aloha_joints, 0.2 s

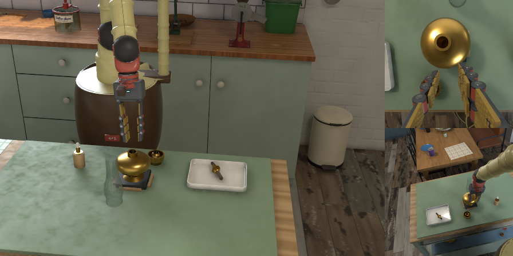R joints -15 -1 34 109 2 27 -161, 510 133 147, 18 6 -98, -9 -99 -8, 34. Torso joints 257. Camera 1862 339 914, -88 -1 -48, -2 100 2
[-0.259, -0.021, 0.585, 1.905, 0.037, 0.475, -2.813, 0.25, 0.257]

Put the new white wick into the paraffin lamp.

[-0.163, -0.015, 0.575, 1.905, 0.012, 0.535, -2.782, 0.25, 0.257]
